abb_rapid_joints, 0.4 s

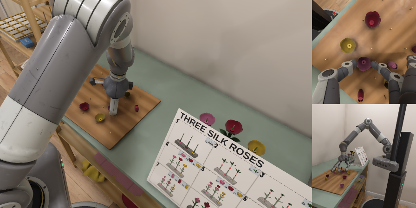R joints -15 43 35 109 -31 47 -24, 387 373 43, -19 9 -98, 35 94 1, 38, tips 0 -32 176, 30 119 162, 0 29 178, -30 119 162. Torso joints 766. Camera 268 -271 764, 31 60 -74, 91 -42 3
MoveAbsJ [-14.6,42.6,34.9,109.2,-30.5,46.7,-24.3], vmax, fine, tool0;
g_MoveTo 37.6;
Set_thumb [0.0,-31.8,175.8];
Set_index [30.3,118.5,162.2];
Set_middle [0.0,29.1,177.9];
Set_ring [-30.3,119.4,161.5];
Set_torso [766.3];

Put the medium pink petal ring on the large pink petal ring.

MoveAbsJ [-13.2,40.7,35.9,108.5,-30.0,49.8,-26.2], vmax, fine, tool0;
g_MoveTo 21.7;
Set_thumb [0.0,-22.1,173.0];
Set_index [30.3,105.9,170.6];
Set_middle [0.0,15.2,174.0];
Set_ring [-30.3,106.2,170.3];
